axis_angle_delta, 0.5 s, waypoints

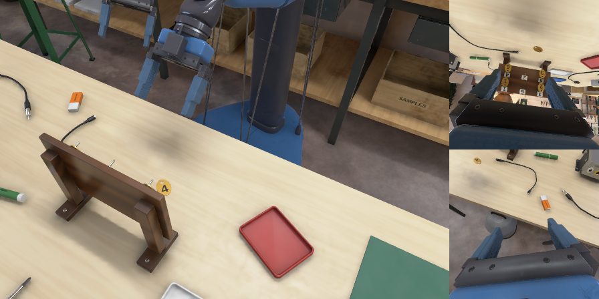R 496 -51 108, 65 26 -71, 57 -79 23, 94. L 614 216 138, 75 13 -65, -18 98 0, 94. Base. Camera 920 618 574, -50 -42 -76, -64 77 0

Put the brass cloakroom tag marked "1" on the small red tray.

right position: -0.5 0.0 0.3; rotation: -0.01 -1.00 -0.02 0.3
left position: -0.6 0.0 0.4; rotation: 0.00 -1.00 0.00 0.3
base: 0.1 0.0 0.0
